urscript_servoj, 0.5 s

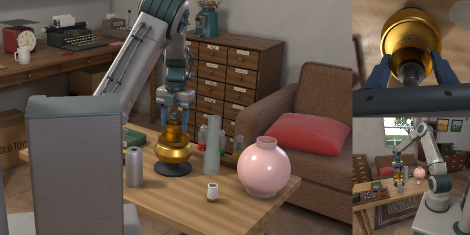R joints 58 36 33 95 -23 56 -158, 503 -297 931, 0 1 -100, -62 -79 0, 58. Torso joints 483. Base. Camera -781 -8 1460, 91 -21 -36, -21 -98 3
servoj([1.0076, 0.6244, 0.5846, 1.6662, -0.3947, 0.9753, -2.7615])
rq_move(121)
set_torso([0.483])
set_base([0.000, 0.000, 0.0000])

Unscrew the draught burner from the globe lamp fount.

servoj([1.0346, 0.6261, 0.6188, 1.6636, -0.4029, 0.9861, -2.8757])
rq_move(144)
set_base([0.000, 0.000, 0.0006])
